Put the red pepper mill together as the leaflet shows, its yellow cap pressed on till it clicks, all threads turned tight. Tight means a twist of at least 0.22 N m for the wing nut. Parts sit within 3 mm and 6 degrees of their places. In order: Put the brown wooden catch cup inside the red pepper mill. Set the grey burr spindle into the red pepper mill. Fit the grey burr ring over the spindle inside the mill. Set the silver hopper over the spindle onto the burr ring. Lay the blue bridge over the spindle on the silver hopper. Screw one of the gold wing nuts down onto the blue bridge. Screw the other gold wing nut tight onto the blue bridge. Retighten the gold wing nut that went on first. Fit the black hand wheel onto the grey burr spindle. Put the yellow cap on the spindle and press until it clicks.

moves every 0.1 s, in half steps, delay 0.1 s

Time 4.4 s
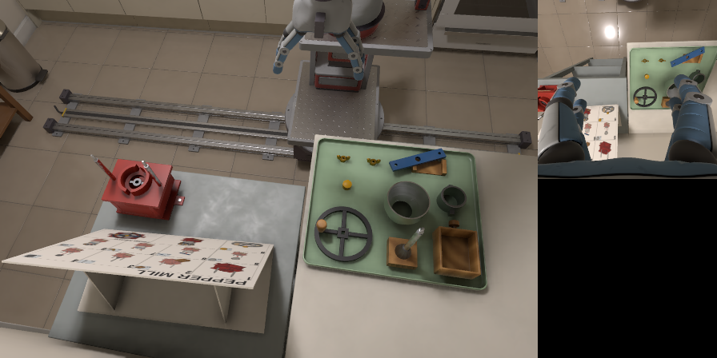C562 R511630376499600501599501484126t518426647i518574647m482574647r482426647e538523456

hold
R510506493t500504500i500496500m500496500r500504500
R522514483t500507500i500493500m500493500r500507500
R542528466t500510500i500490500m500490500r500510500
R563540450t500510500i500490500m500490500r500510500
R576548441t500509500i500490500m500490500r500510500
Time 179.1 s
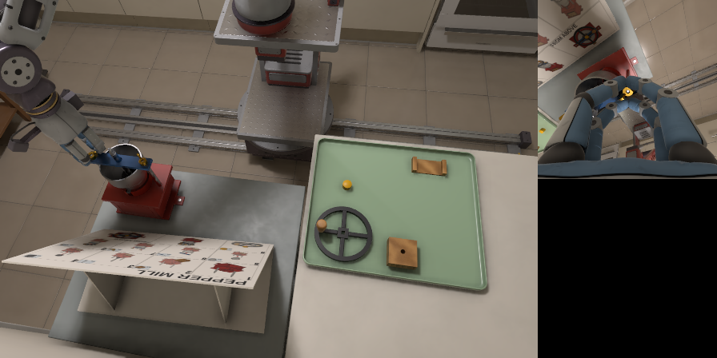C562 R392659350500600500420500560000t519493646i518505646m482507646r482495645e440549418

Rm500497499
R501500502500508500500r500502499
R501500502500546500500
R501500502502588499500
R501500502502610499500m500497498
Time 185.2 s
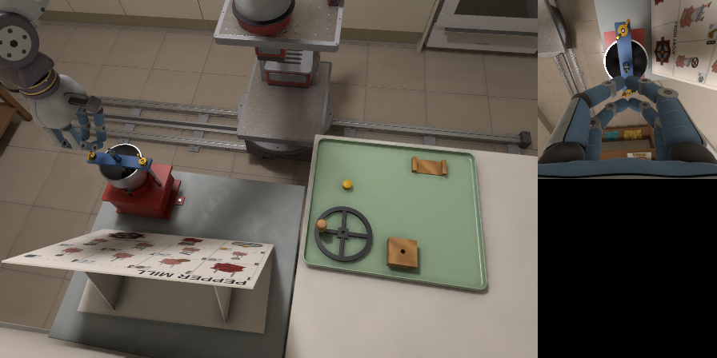C562 R402646349500600500484500401000t519491645i518504645m482507646r482494645e448543422

R544500494500460500500
R543508492500462500500t500502499r500502499
R543516492500462500500
R545526491500460500500
R543534492500462500500i500497499m500496498
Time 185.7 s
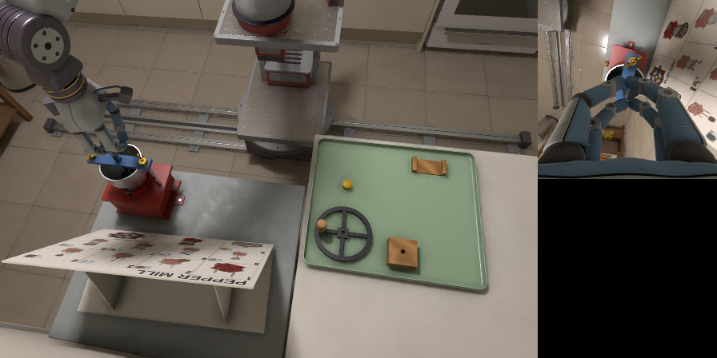C562 R413648347500600500519500402000t519491645i518504645m482507646r482494645e453541421

R539534493500468500500t500503500
R530528494500474500500m500496499
R517516496500484500500m500496499
Rt500498501i500503501m500503501r500494502
Rt500501500i500502501m500500501r500498502
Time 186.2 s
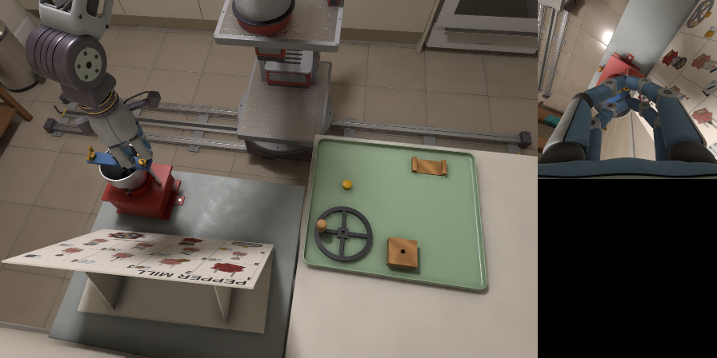C562 R421654345500600500541500409000t519491646i518504646m482507646r482494645e455542419

Rt500502500i500501501
R500502500500502500500t500503500m500498500
R498512501500510500500t500503500i500499500r500503500
R497522499500518500500t500503499i500495498m500495498r500504498
R497524499500522500500t500509495i500485493m500485493r500514493
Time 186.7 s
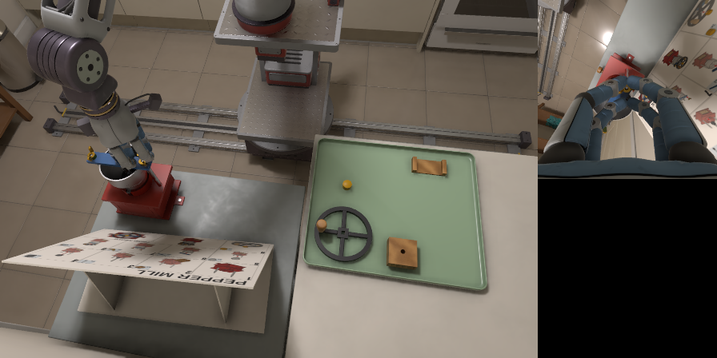C562 R421656345500600500535500406000t519493647i518507647m482507647r482492647e455543418

R500520500500528500500t500515492i500476487m500477487r500522488
R500512500500558500500t500509496i500485493m500486493r500513494
R500504500500590500500t500501499i500497498m500497498r500502499
R500500500499606498500
R501500502499610498500t500501499m500497499r500501499
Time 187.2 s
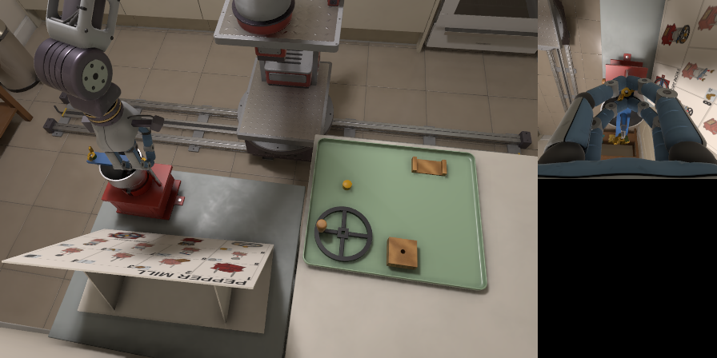C562 R420659345500600500476500403000t519492646i518504646m482507646r482495645e454544417

R501500502502612499500i500498499m500496498
R503500501502612499500
R503500501501612497500
R503500501499606498500r500499500
R503500501500570500500m500495498
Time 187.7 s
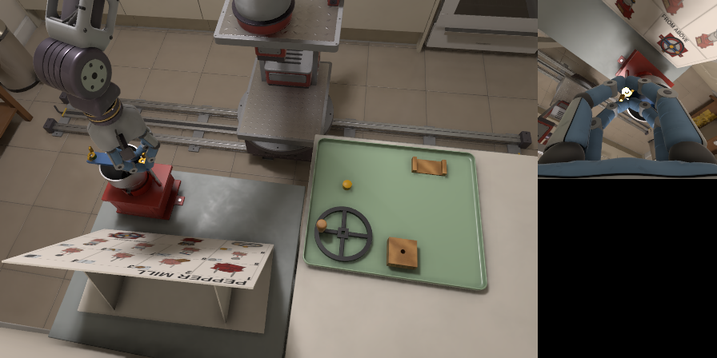C562 R420659346500600499406500465000t519492646i518504646m482508647r482496644e454544417

hold
Rm500495498r500498500
hold
R502498499502510499500i500499499m500496498
R502498499502548499500t500502498
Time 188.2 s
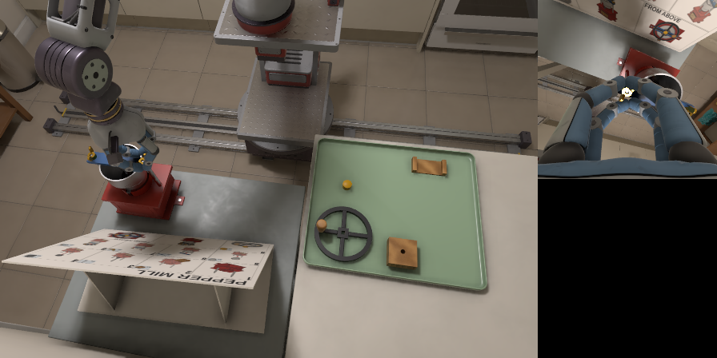C562 R420659346500600499403500476000t519492646i518504646m482508647r482496644e454544417

R502500499502582499500
R502500499500566500500
R502498499500530500500t500502499r500497500
hold
Rr500497501
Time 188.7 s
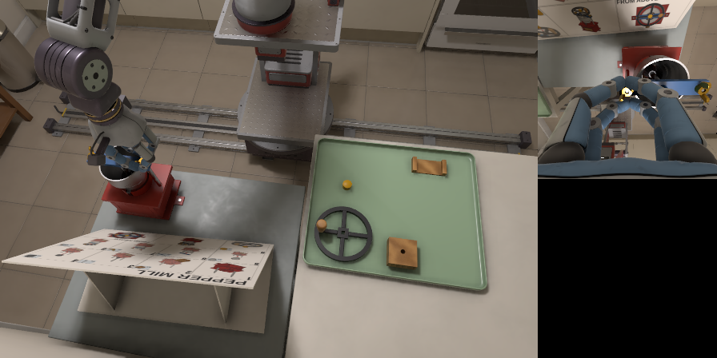C562 R420659346500600500401500517000t519491646i518504645m482509646r482496643e454544417

R502500499499510498500
R502500499499548498500
R502500499502582499500m500496498r500496501
R502500499502566499500
R502500499500530500500
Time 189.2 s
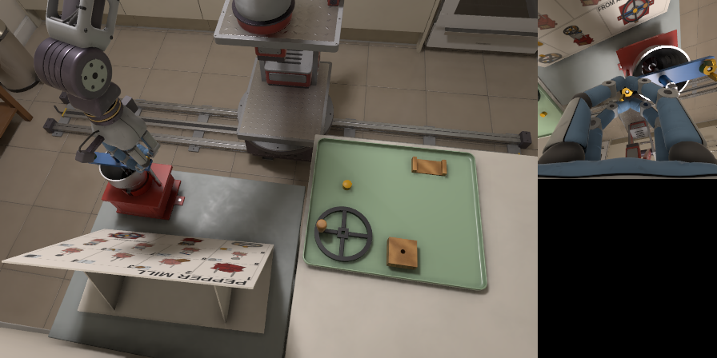C562 R420659346500600500415500552000t519491646i518504645m482509646r482497643e454544417

hold
Rt500502499
R502498499500508500500
R502498499500532500500
R502500499501552497500
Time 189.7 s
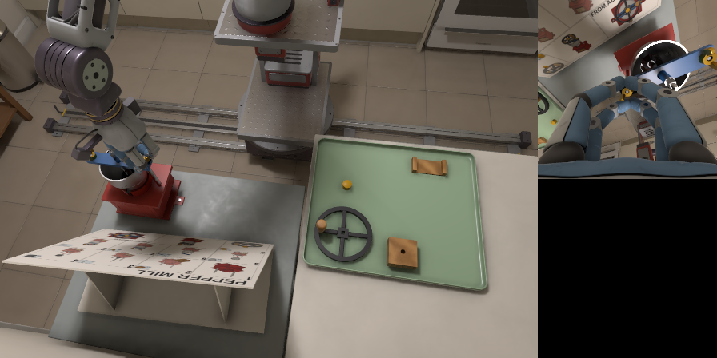C562 R420659346499600500420500560000t519491646i518503645m482509646r482497643e454544417

R502500499501544497500
Rr500495502
Rt500502499i500501500m500496498
hold
R502500499500508500500
R502500499500532500500
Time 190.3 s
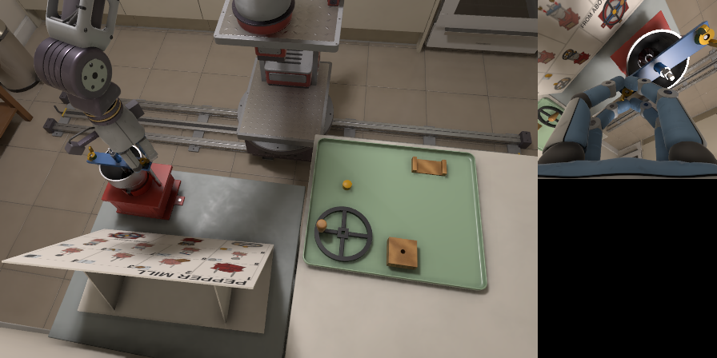C562 R420659346500600500432500573000t519490645i518503644m482509646r482497643e454544417

R502500499500554500500m500496499
R502498499500544500500
hold
Rm500496498
hold
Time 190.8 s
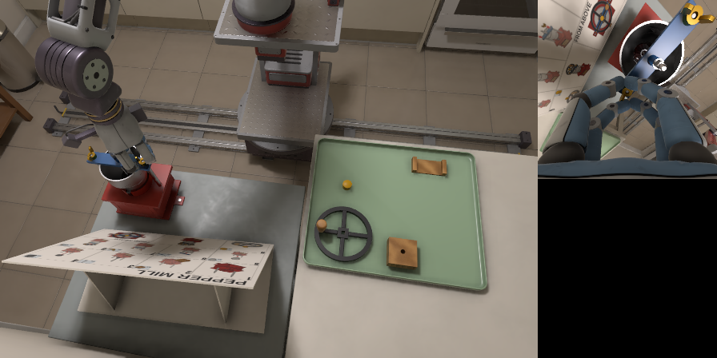C562 R420659346500600500451500587000t519490645i518503644m482509646r482497642e454544417

hold
R502500499499494498500
R502498499500482500500
R502488499500474500500
R504474499500472500500
R518454498500472500500t500506497i500492496m500490495r500504497
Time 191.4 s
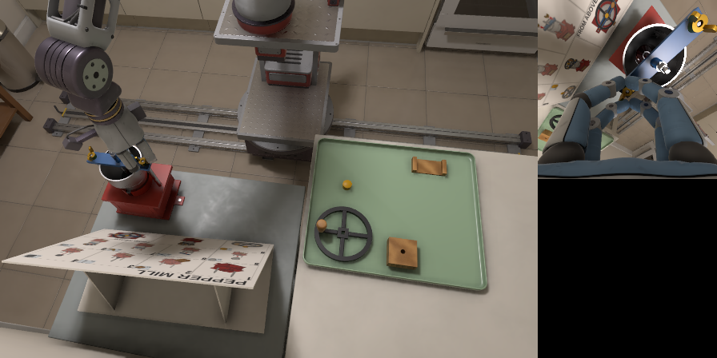C562 R421658345500600500439500579000t519491645i518505645m482508645r482493644e455543418

R536446492500474500500t500512494i500484491m500484491r500514492
R568472485500476500500t500504497i500493495m500494496r500506496
R593508480502478499500t500489501i500512501m500512502r500489502
R605536479502478499500t500479502i500524503m500525503r500477503
R602544479500480500500t500480502i500524503m500524503r500477503
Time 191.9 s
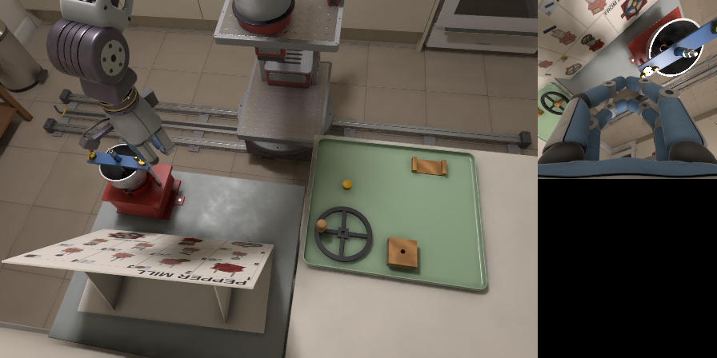C562 R436652342500600500423500564004t519487645i518507644m482509644r482490644e464541419

R600550480500480500500t500489501m500516502r500485502
R599550478499482498500i500506501m500505501r500495501
R600550480499482498500t500501500i500501500
R600552480500480500500m500499500r500501500
R599552478500480500500i500499500m500498500r500502500
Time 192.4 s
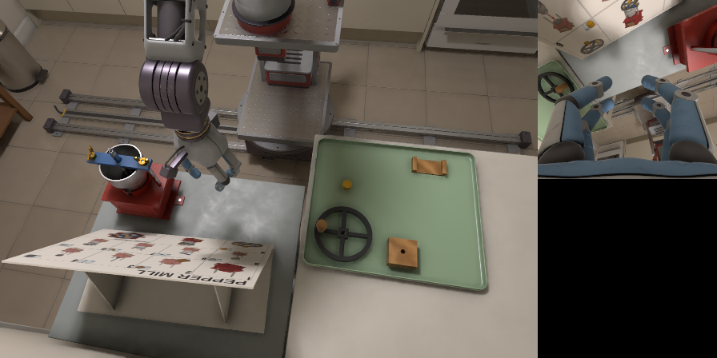C562 R463665337500600500413500549039t519472646i518528647m482529647r482471647e474545410

R599552478499480498500t500501500i500499500
R599550478499482498500r500502500
R599550478499482498500t500501500i500499500
R599550481500480500500i500499500m500499499r500501500
R599550481500480500500r500501500
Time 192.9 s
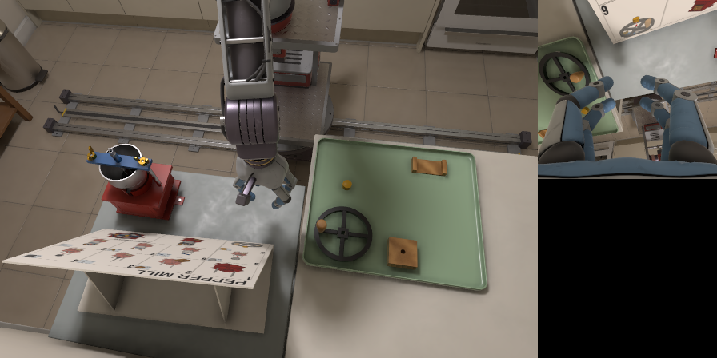C562 R489679331500600500406500533037t519474646i518526647m482527647r482474646e486553401

R597550480500480500500t500501500i500499500m500498500r500501500
R593548480499482498500r500501500
R575538485499486498500
R551526489499490498500
R525512495
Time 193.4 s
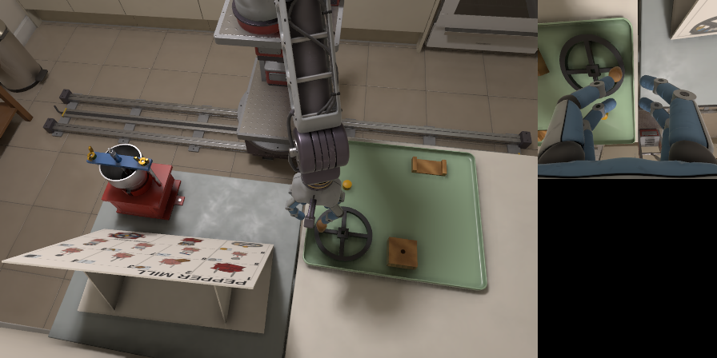C562 R511690327500600500402500518035t519475646i518525647m482525647r482475646e498562394

hold
hold
hold
hold
hold
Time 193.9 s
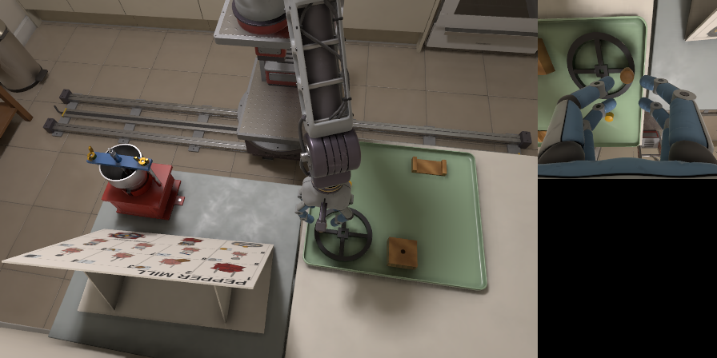C562 R513691327500600500401500517035t519475646i518525647m482525647r482475646e499562394

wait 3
R501512502
R499526503
R499532503
R501528502
R500522500
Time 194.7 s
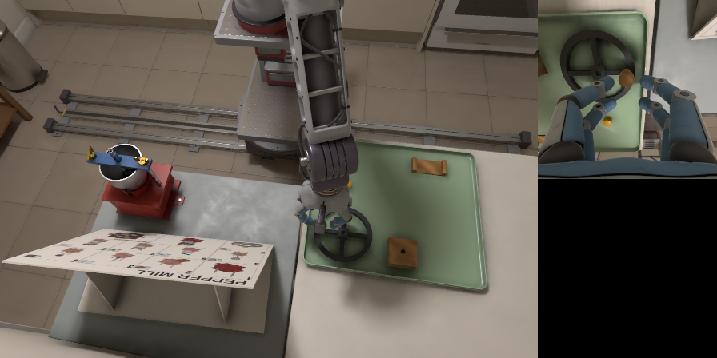C562 R514697327500600500401500517035t519475646i518525647m482525647r482475646e499565391

R500518500
R500510500
hold
hold
Rt500502500i500496500m500496500r500503500
Rt500506500i500493500m500492500r500506500
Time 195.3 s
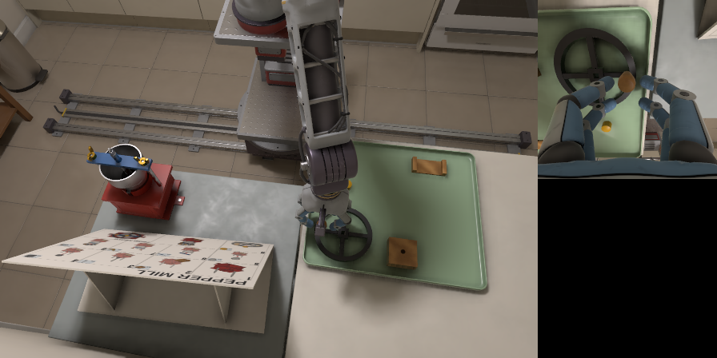C562 R514699327500600500401500517034t519475646i518525647m482524647r482475646e500567390

Rt500509500i500490500m500490500r500510500
Rt500511501i500493500m500494500r500511500
Rt500504501i500495500m500494500r500505500
Rt500498500i500500499r500504500
Rt500508496i500485494m500488495r500510496
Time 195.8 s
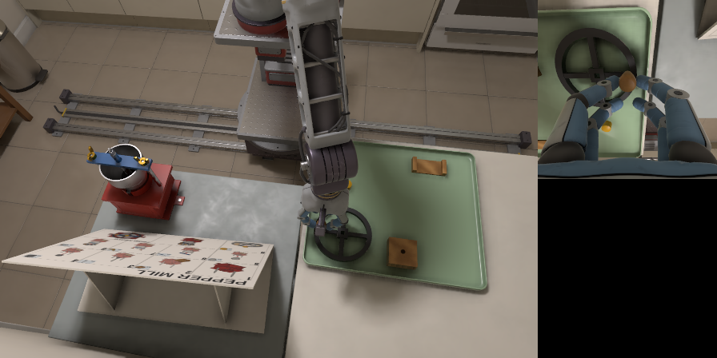C562 R514699327500600500401500517021t519482648i518519647m482514647r482485646e500567390

Rt500517492i500475489m500478489r500521490
Rt500524489i500468484m500472484r500527485
Rt500523489m500479487
Rt500524489i500468484m500479488r500521488
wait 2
R500492500
R497484499
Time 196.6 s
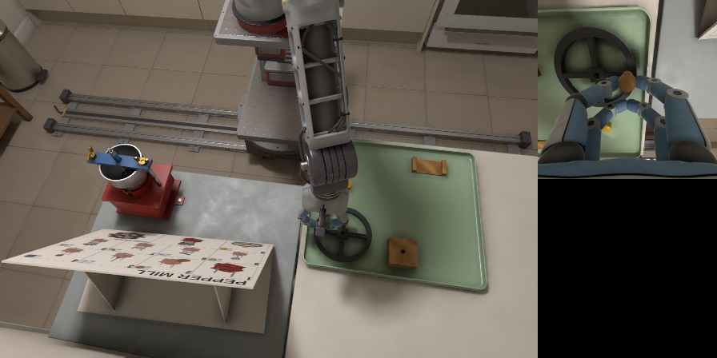C562 R514699327500600500401500517016t519484646i518516646m482504643r482494643e500567391

R491466501
R479452505
R451444514
R423444519
R409444523
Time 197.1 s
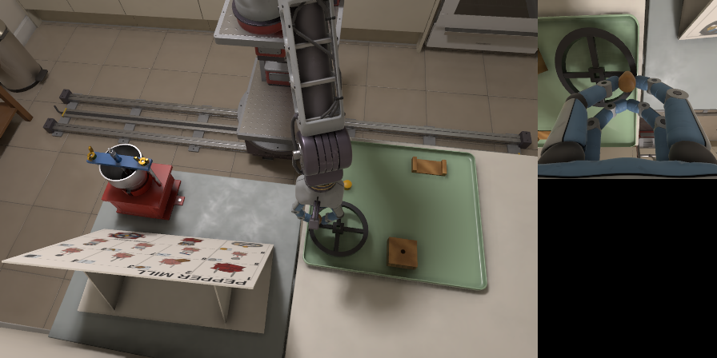C562 R509690328500600500401500517016t519484646i518516646m482504643r482494643e496560395

R406446523
R406446523
R405446524501500497500
R405444524
R405444524t500522490i500469485m500481489r500520489
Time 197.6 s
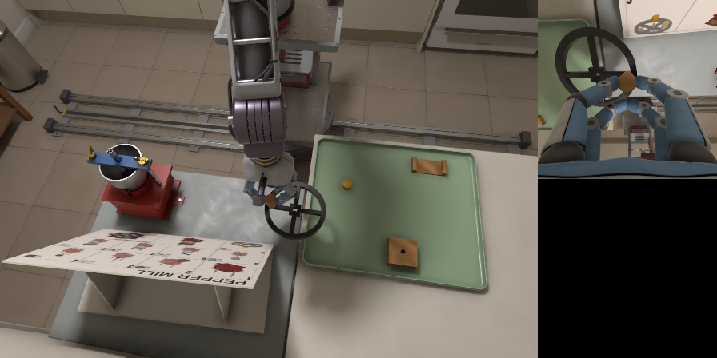C562 R484676334501600500401501517016t519484646i518516646m482504643r482494643e482549405

R406446523
R406446523
R406446523500500500500
R406444523499498498500
R406444523
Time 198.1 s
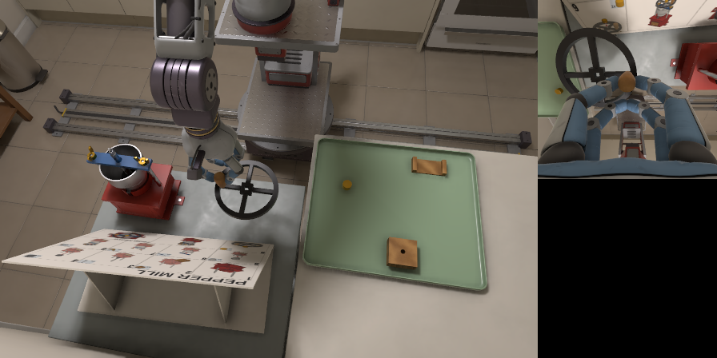C562 R459662340502600500401502517017t519484647i518516646m482504643r482494643e471542415

R406444523
R406446523502500499500
R406446523
R405450524
R403452525500500500500i500470486r500519490
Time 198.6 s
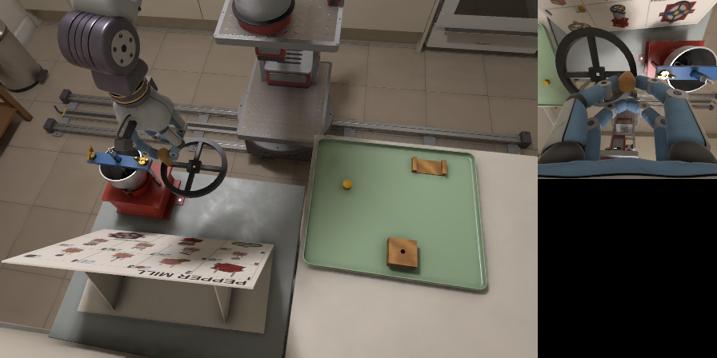C562 R432646347504600500401504516017t519484647i518516646m482504643r482494643e460538425

R400456524499500498500
R400462524
R398474524
R402488523t500521490i500471486m500482490
R428506518
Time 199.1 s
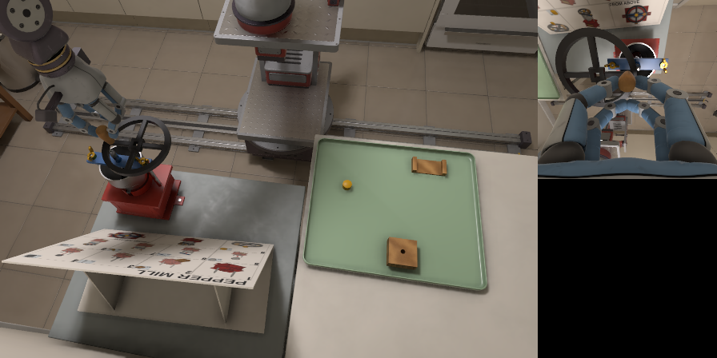C562 R406637353505600500401505516017t519484646i518516646m482504643r482494643e450539428

R458516509
R482514502500500500500
hold
R500500500
hold
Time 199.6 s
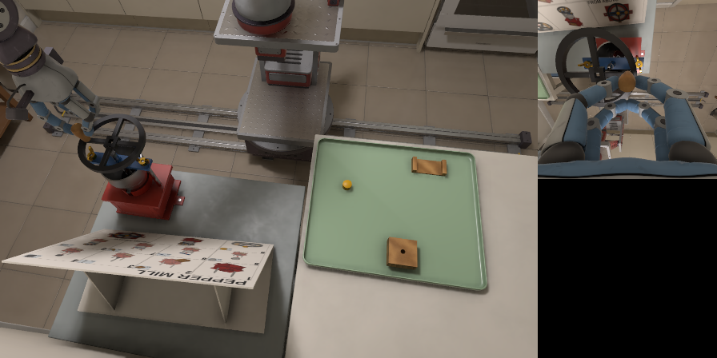C562 R398639355505600500401505516017t519484646i518516646m482504643r482494643e446541427

hold
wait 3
R484506498498498501500
R472514498
R474514498499498503500
R492508498
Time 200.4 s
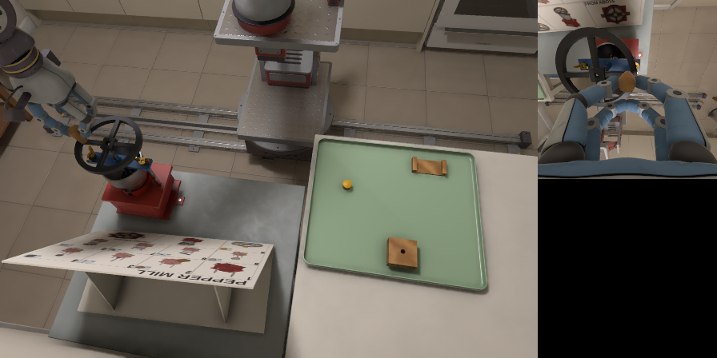C562 R394641355504600499401504515017t519484646i518516646m482504643r482494643e444542426

R500506500
R500510500
R501510502
R500510500
R500506500
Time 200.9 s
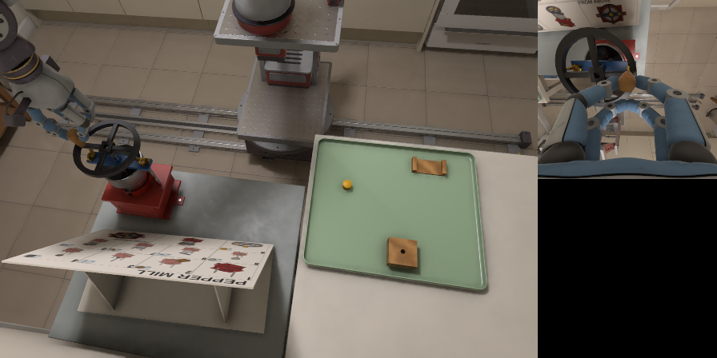C562 R394644355503600500401503515017t519484646i518516646m482504643r482494643e444543425

hold
hold
hold
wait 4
R500500500499500498500
hold
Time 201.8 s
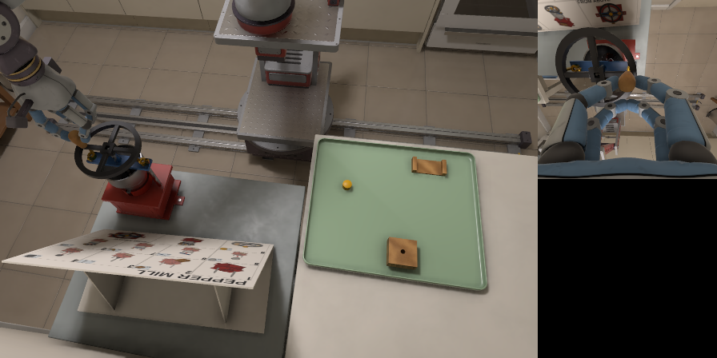C562 R394644355503600499401503515017t519484646i518516646m482504643r482494643e444543425

R500504500
R502504499
R500506500
R500504500
hold
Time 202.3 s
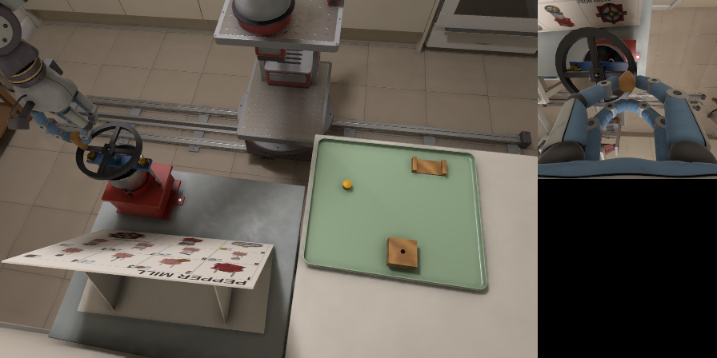C562 R394646355504600499401504515017t519484646i518516646m482504643r482494643e444543425

hold
hold
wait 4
R500504500
R500506500
R500508500
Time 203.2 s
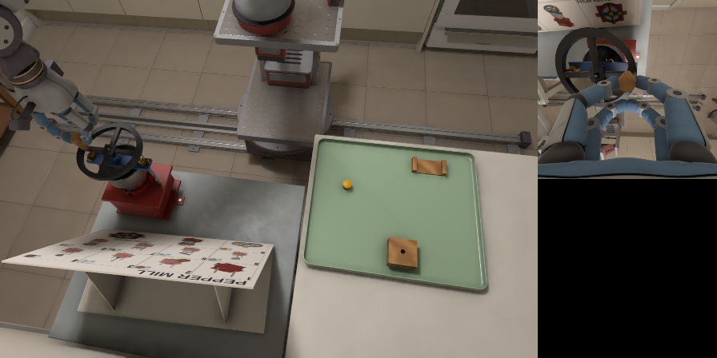C562 R394647355504600499401504515017t519484646i518516646m482504643r482494643e443544424

R500508500
R500506500
hold
hold
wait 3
R500502500t500511496i500485495m500491496r500510496
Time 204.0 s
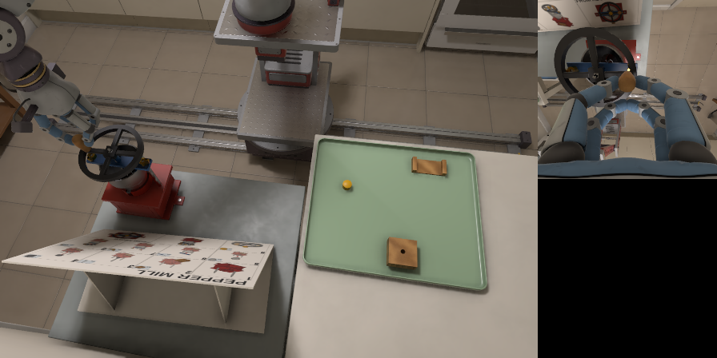C562 R394648355504600499401504515017t519484646i518516646m482504643r482494643e443544424

Rt500499500i500499500m500499500r500501500
Ri500501500m500501500r500499500
Rt500499500
Ri500500499m500500499r500500499
Rt500499500m500501500r500499500
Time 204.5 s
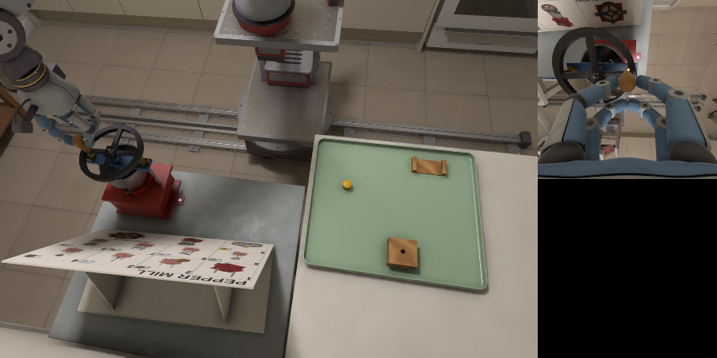C562 R394648355504600499401504515021t519482647i518519647m482506643r482492644e443544424

Rt500495499i500504499m500505500r500495500
Rt500493500i500506500m500512502r500489502
Rt500495500m500513503r500488502
Rt500499500i500503500m500511502r500490502
Ri500500501m500507501
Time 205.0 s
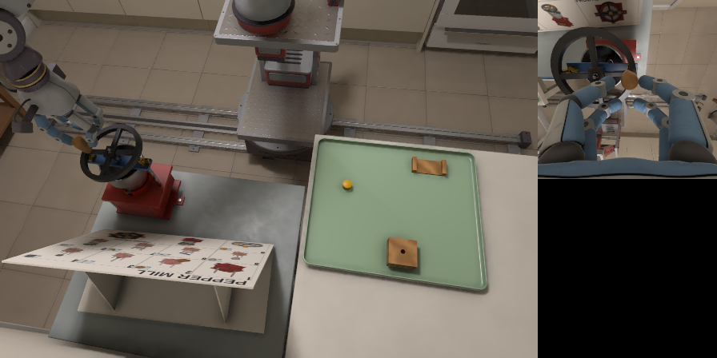C562 R394648355504600499401504515033t519476647i518524646m482519646r482481645e443544424

Ri500499500m500504501r500497501
Rr500498501
hold
hold
R500480500
R507462500i500501500m500501500r500499500
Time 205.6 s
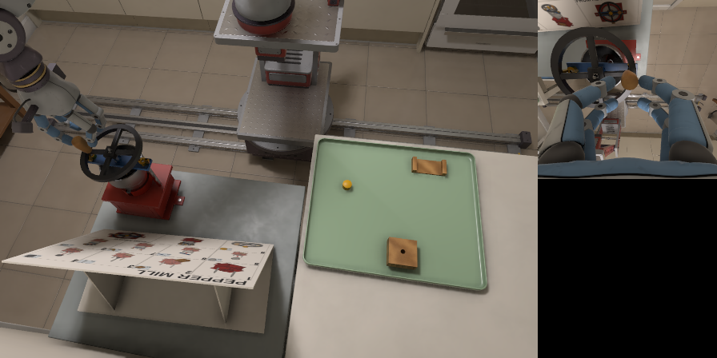C562 R394647355504600499401504515031t519476646i518523646m482523647r482477647e443544424

R537454501
R570462500501500502500
R595484501
R602508501
R607522500500500500500
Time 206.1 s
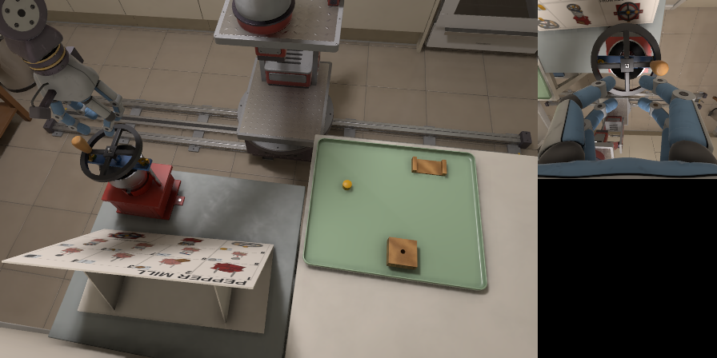C562 R412640355503600499401503514032t519477646i518524647m482524647r482476647e454537429

R607524500
R607526500
R605528501
R602536501
R598544501500498500500
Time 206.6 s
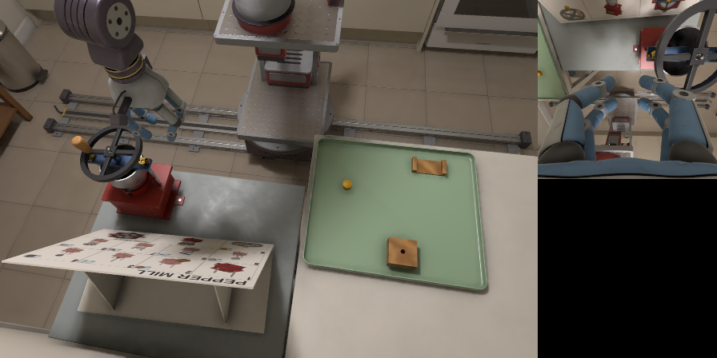C562 R439648355502600499401502514032t519477646i518524647m482524647r482476647e465534431

R595550501
R594552499500500500500
R595554498
R597552500
R595552501500500500500
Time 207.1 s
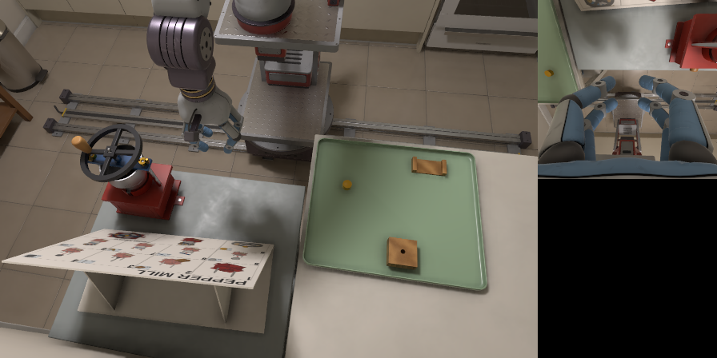C562 R465661355501600499401501514032t519477646i518524647m482524647r482476647e474535426

R595552501
R597552500
R595550501
R595552501
R595552501500500500500
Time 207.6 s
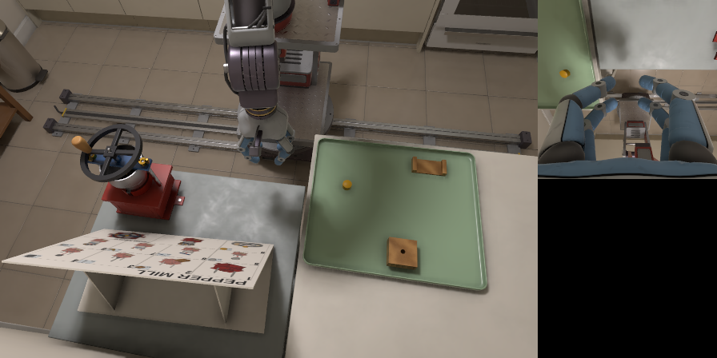C562 R487674355501600499401501514032t519477646i518524647m482524647r482476647e483539419

R597552500
R597552500
R595552501
R594552499500498500500
R594550499
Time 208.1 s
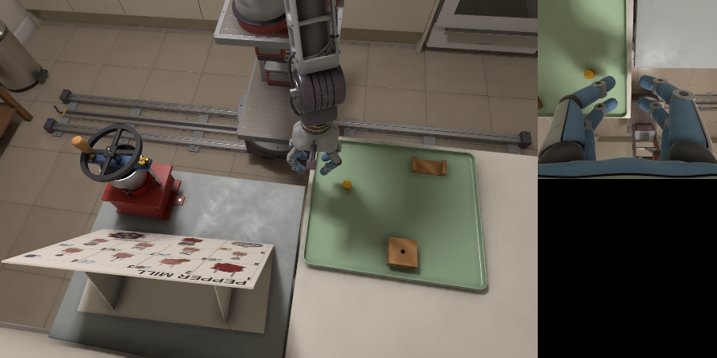C562 R515689355500600500401500513032t519477646i518524647m482524647r482476647e500548408

R589548500
R570538500
R549526501
R526512499
hold
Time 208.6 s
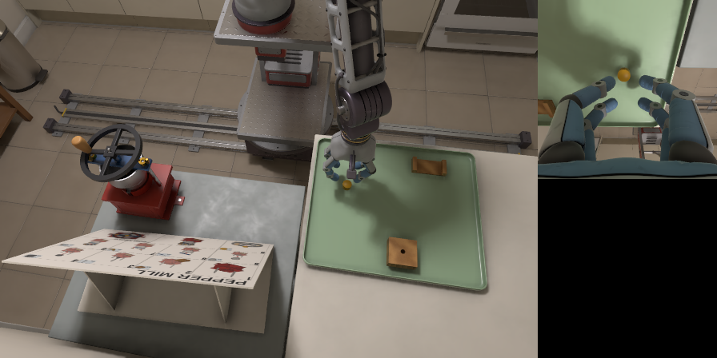C562 R531697355500600499401500513032t519477646i518524647m482524647r482476647e511555404

hold
hold
hold
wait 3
R501514502501500502500
R502526503
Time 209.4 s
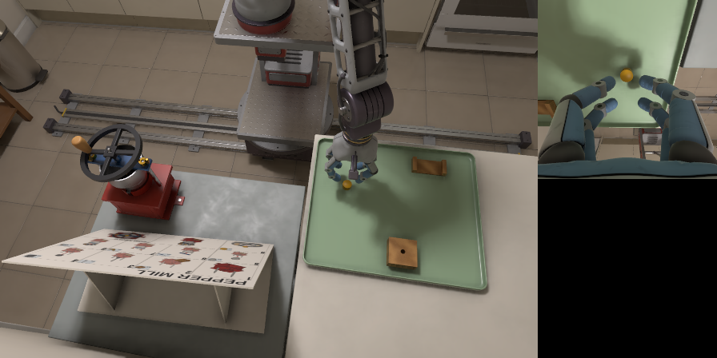C562 R531698355500600499401500513032t519477646i518524647m482524647r482476647e511555404

R502534503
R499530503
R500526500
R499518498
hold
